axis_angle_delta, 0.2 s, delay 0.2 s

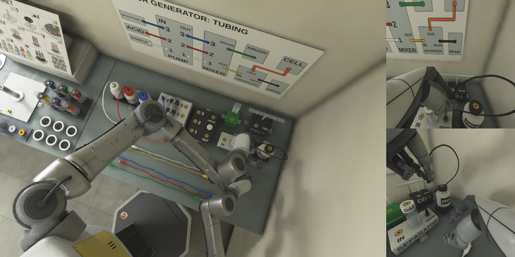R 606 -37 88, 31 47 -83, 84 -54 1, 14, tips 15 29 134, 16 72 136, 7 47 80, -11 43 71. L 718 6 192, 44 -35 -83, -62 -78 0, 0, tips 17 -39 135, 18 -60 136, 7 -49 68, -11 -47 60. Base. Camera 401 36 1231, 15 18 -97, 77 -64 0

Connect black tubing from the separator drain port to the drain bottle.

right position: 0.0 0.0 0.0; rotation: -0.29 0.51 0.81 0.1; gripper: 1.4; thumb: -0.1 0.0 0.0; index: 0.0 0.0 0.0; middle: 0.0 0.0 0.0; ring: 0.0 0.0 0.0
left position: 0.5 -0.6 -0.1; rotation: -0.15 -0.65 0.75 0.4; thumb: 0.3 -1.5 -0.5; index: 0.2 1.6 -0.6; middle: 0.0 0.0 0.0; ring: 0.0 0.0 0.0
base: 0.0 0.0 0.0
